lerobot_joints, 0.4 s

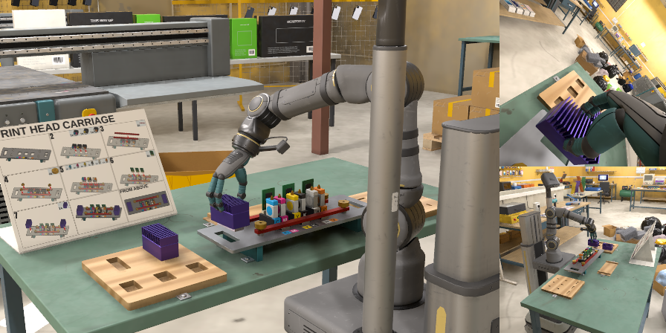R joints -23 -5 -5 116 40 63 -90, 345 201 949, 0 0 -100, -1 100 0, 38, tips 14 14 105, 21 65 106, 6 65 105. Torso joints 431. Base. Camera -771 910 1390, 80 -54 -26, -57 -82 -1
{"j1.pos": -23.0, "j2.pos": -5.1, "j3.pos": -5.3, "j4.pos": 116.0, "j5.pos": 39.9, "j6.pos": 62.9, "j7.pos": -89.8, "grip.pos": 47, "thumb_x.pos": 13.7, "thumb_y.pos": 14.4, "thumb_z.pos": 104.5, "index_x.pos": 20.7, "index_y.pos": 64.7, "index_z.pos": 105.5, "middle_x.pos": 6.3, "middle_y.pos": 64.9, "middle_z.pos": 105.4, "t1.pos": 431.4, "forward.pos": 0.0, "left.pos": 0.0, "turn_left.pos": 0.0}

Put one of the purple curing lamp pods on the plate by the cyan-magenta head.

{"j1.pos": -22.2, "j2.pos": -0.6, "j3.pos": -6.2, "j4.pos": 115.4, "j5.pos": 41.4, "j6.pos": 61.1, "j7.pos": -94.1, "grip.pos": 29, "thumb_x.pos": 16.8, "thumb_y.pos": 46.5, "thumb_z.pos": 93.5, "index_x.pos": 18.6, "index_y.pos": 46.9, "index_z.pos": 101.4, "middle_x.pos": 5.2, "middle_y.pos": 48.1, "middle_z.pos": 100.2, "t1.pos": 431.5, "forward.pos": 0.0, "left.pos": 0.0, "turn_left.pos": 0.0}
